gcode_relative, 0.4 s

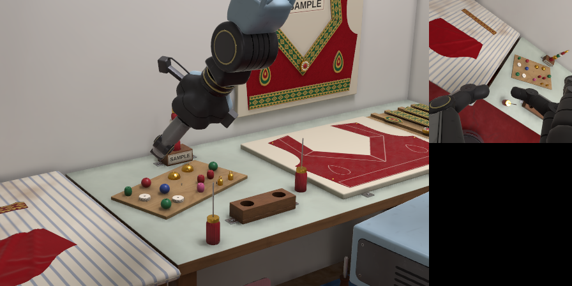R 698 104 250, 66 3 -75, 34 -91 26, 40, tips 0 -33 158, 30 125 157, 0 30 160, -30 125 157. Camera -307 873 696, 71 -62 -34, -66 -76 0

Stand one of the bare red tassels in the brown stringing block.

G91 G1 X5.2 Y-18.8 Z2.5 A6.6 B-1.3 C-10.4 S39.8
